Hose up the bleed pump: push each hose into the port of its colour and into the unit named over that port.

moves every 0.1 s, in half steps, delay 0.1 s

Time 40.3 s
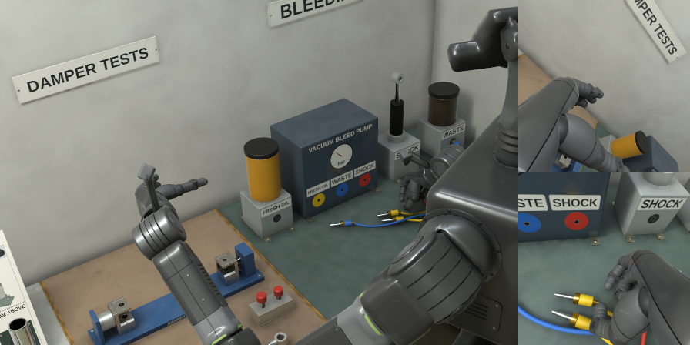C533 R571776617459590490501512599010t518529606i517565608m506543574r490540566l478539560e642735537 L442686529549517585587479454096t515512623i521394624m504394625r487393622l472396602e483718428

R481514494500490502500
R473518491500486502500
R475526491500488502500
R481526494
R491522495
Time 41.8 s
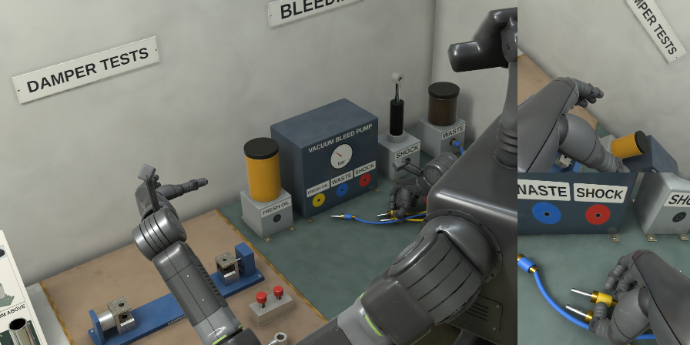C533 R565781616459590486492512599009t518530606i517565608m506543574r490540566l478539560e639735539 L442686528549517585587479454096t515512623i521394624m504394625r487393622l472396602e483718428

Rt497497502
hold
hold
hold
hold
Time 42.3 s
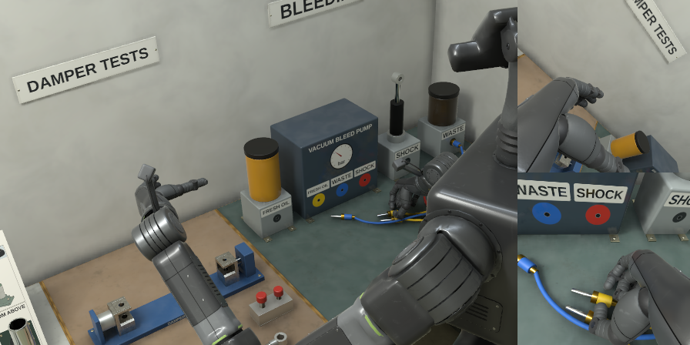C533 R565781616459590486492512599010t518529606i517565608m506543574r490540566l478539560e639735539 L442686528549517585587479454096t515512623i521394624m504394625r487393622l472396602e483718428

hold
Rt496498503
hold
hold
hold
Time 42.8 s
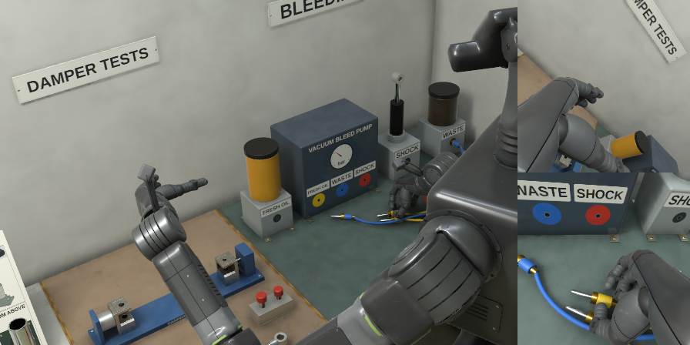C533 R565781616458590486492512599009t517530607i517565608m506543574r490540566l478539560e639735539 L442686528549517585587479454096t515512623i521394624m504394625r487393622l472396602e483718428

Rt497497502
hold
Rt497497501
hold
Rt498499501i500498500
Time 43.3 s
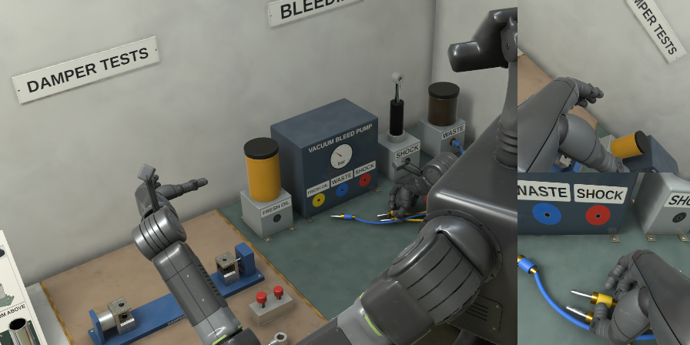C533 R565781616459590486492512599010t517529606i517565608m506543574r490540566l478539560e639735539 L442686528549517585587479454096t515512623i521394624m504394625r487393622l472396602e483718428

R505512493t500504500i501495500
R507510491i501495500
R507508491i501495500
Rt498502501i500495500
Rt498500500i500497499
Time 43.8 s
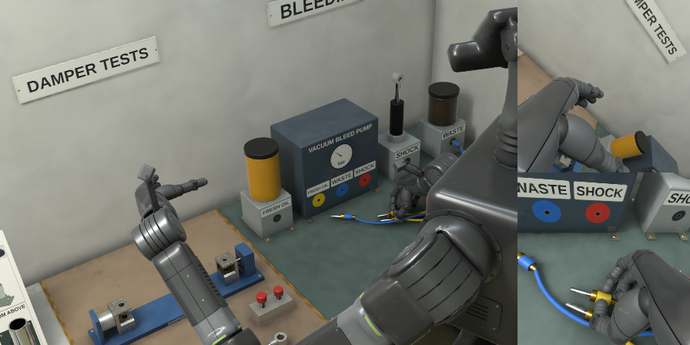C533 R565781615459590486492512599003t519533606i518560609m506543574r490540566l478539560e640735538 L442686528549517585587479454096t515512623i521394624m504394625r487393622l472396602e483718428

Rt500511494i503486491m500500498r500500498l501500498
Rt502522486i506477482m500500497r500500497
R502506496t503527481i507473477m500500497l501500497
Rm500500497r500500497
Rt502529479i507472476m500500497r500500497l501500497
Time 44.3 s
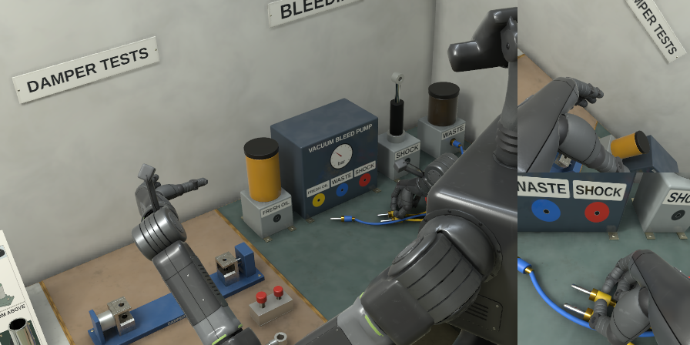C533 R566781615459590486492511599003t520533606i518559608m506543571r490540563l479539557e640735538 L442686529549517585587479454096t515512623i521394624m504394625r487393622l472396602e483718428

Rm500500497
Ri507471476m500500497r500500497l500500498
R500500498m500500497l500500498
R500490498
R498460496m500500497r500501498l500501498
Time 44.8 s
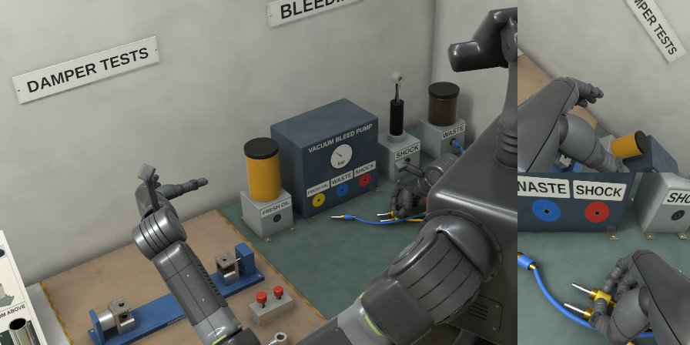C533 R566781615459590487492511599002t520534606i518560609m506543566r490540559l479539554e640735538 L442686528549517585587479454096t515512623i521394624m504394625r487393622l472396602e483718428

R495424493t501527479i507471476m500501498
R491388489500504500500t500523483i506473480m500501498r500501498l500501498
R486372482500508500500t500516490i503484491m500501498r499501498e503490525
R477364473502520500500t501517489i504483490m500501498l500501499e483498522
R474384469504530500500t497499503i499500503m500499512r500499510l500499508
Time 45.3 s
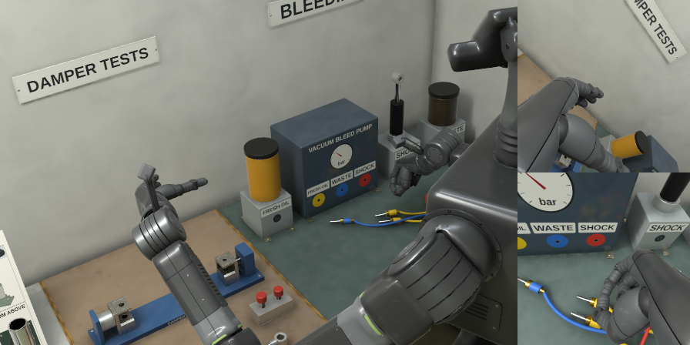C533 R563757612458590489498511599000t520541605i520550606m506545562r490541556l478541551e640733542 L442686529549517585587479454096t515512623i521394624m504394625r487393622l472396602e483718428

R481430478t498501500i500500501m500499512r500499510
Rt500513492i502489493m500500508r500500506l501499505
Rt503524482i505479482m500501498r500501498l501501498
Rt504527478i506477479m500500497r500500497l501501497
R502498498t504523482i505480483m500500497r500500497
